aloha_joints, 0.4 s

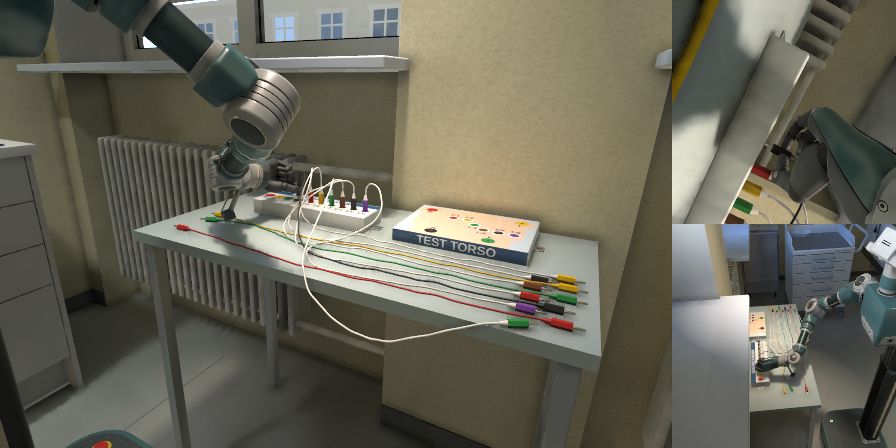R joints 40 34 -87 85 -38 -69 32, 601 -175 71, 62 -74 -26, 76 65 -2, 1, tips 18 35 106, 19 57 108, 7 45 62, -11 43 55, -22 42 50. Torso joints 777. Base. Camera -287 -780 338, 82 47 -32, 49 -87 1
[0.699, 0.590, -1.516, 1.488, -0.666, -1.200, 0.556, 0.01, 0.018, 0.035, 0.106, 0.019, 0.057, 0.108, 0.007, 0.045, 0.062, -0.011, 0.043, 0.055, -0.022, 0.042, 0.050, 0.777, 0.000, 0.000, 0.000]

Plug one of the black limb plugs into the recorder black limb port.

[0.696, 0.586, -1.518, 1.485, -0.669, -1.202, 0.558, 0.00, 0.020, 0.046, 0.101, 0.020, 0.046, 0.101, 0.007, 0.045, 0.063, -0.011, 0.043, 0.055, -0.022, 0.042, 0.050, 0.777, 0.000, 0.000, 0.000]
